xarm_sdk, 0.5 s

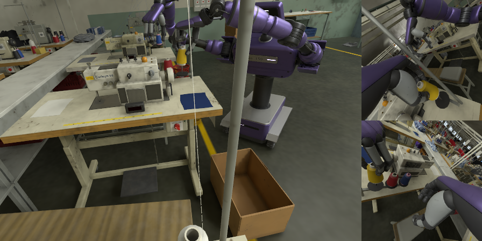R 789 -619 1024, -9 0 -100, 99 -9 -9, 73, tips 26 32 218, 41 131 219, 11 132 219, -17 71 115, -37 68 104. L 858 -343 987, 13 -29 -95, -11 95 -30, 42, tips 26 -45 217, 41 -113 219, 11 -114 219, -18 -75 98, -39 -74 89. Camera 1937 460 1270, -66 -53 -53, -59 80 -6
right.set_servo_cartesian([789.1, -619.0, 1023.7, -175.0, 0.2, 85.0])
right.set_gripper_position(369)
right.move_thumb(26.4, 32.4, 217.6)
right.move_index(41.4, 131.4, 219.4)
right.move_middle(10.7, 131.6, 218.7)
right.move_ring(-17.4, 70.7, 115.4)
right.move_little(-37.5, 68.4, 104.3)
left.set_servo_cartesian([858.2, -343.4, 986.8, -162.3, 5.0, -171.8])
left.set_gripper_position(213)
left.move_thumb(25.5, -45.5, 217.3)
left.move_index(41.1, -113.5, 219.0)
left.move_middle(10.6, -114.2, 218.7)
left.move_ring(-17.9, -75.3, 97.8)
left.move_little(-39.0, -73.7, 89.0)

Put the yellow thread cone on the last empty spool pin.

right.set_servo_cartesian([789.7, -619.4, 1022.3, -175.0, 0.2, 85.0])
right.set_gripper_position(368)
right.move_thumb(25.7, 31.8, 217.8)
right.move_index(41.3, 131.9, 219.5)
right.move_ring(-17.4, 71.0, 115.3)
right.move_little(-36.5, 68.5, 104.3)
left.set_servo_cartesian([858.6, -352.7, 934.6, -168.0, 6.2, -173.0])
left.set_gripper_position(138)
left.move_thumb(26.4, -60.6, 214.1)
left.move_index(40.1, -106.9, 217.4)
left.move_middle(10.6, -108.6, 217.0)
left.move_ring(-17.5, -75.2, 98.1)
left.move_little(-37.5, -72.8, 89.7)
